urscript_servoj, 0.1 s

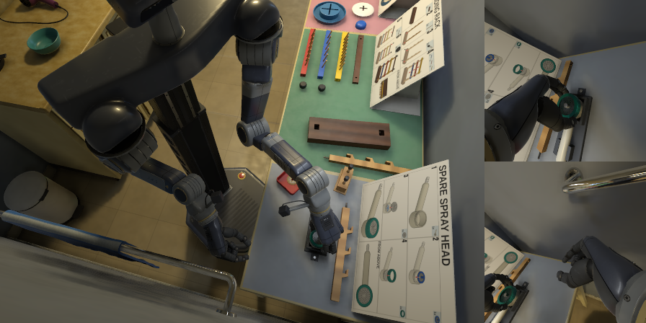R joints -12 -34 -7 133 -34 -47 99, 385 -162 160, 62 45 -64, 58 -81 -1, 10, tips 15 29 124, 15 65 126, 7 43 74, -10 40 66, -22 39 59. L joints -53 20 41 91 -8 -68 -8, 507 35 60, 1 0 -100, -95 31 -1, 52, tips 15 -12 125, 23 -79 126, 6 -80 125, -10 -43 56, -22 -42 51. Torso joints 695. Base. Camera 531 -224 1009, -37 26 -89, 69 72 -8
servoj([-0.2016, -0.5936, -0.1169, 2.3127, -0.5980, -0.8131, 1.7322]) # right
rq_move(227) # right
set_thumb([0.015, 0.029, 0.124]) # right
set_index([0.015, 0.065, 0.126]) # right
set_middle([0.007, 0.043, 0.074]) # right
set_ring([-0.010, 0.040, 0.066]) # right
set_little([-0.022, 0.039, 0.059]) # right
servoj([-0.9304, 0.3450, 0.7141, 1.5830, -0.1480, -1.1939, -0.1437]) # left
rq_move(117) # left
set_thumb([0.015, -0.012, 0.125]) # left
set_index([0.023, -0.079, 0.126]) # left
set_middle([0.006, -0.080, 0.125]) # left
set_ring([-0.010, -0.043, 0.056]) # left
set_little([-0.022, -0.042, 0.051]) # left
set_torso([0.695])
set_base([0.000, 0.000, 0.0000])

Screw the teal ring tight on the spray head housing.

servoj([-0.2011, -0.5936, -0.1157, 2.3104, -0.5975, -0.8108, 1.7329]) # right
rq_move(228) # right
set_index([0.015, 0.064, 0.125]) # right
set_middle([0.006, 0.043, 0.074]) # right
set_little([-0.021, 0.039, 0.059]) # right
servoj([-0.6464, 0.3801, 0.5479, 1.5041, 0.2043, -1.3247, -0.6934]) # left
rq_move(156) # left
set_thumb([0.016, -0.031, 0.121]) # left
set_index([0.022, -0.069, 0.124]) # left
set_middle([0.007, -0.071, 0.123]) # left
set_ring([-0.011, -0.042, 0.056]) # left
set_little([-0.021, -0.041, 0.051]) # left
set_base([0.000, 0.000, -0.0001])
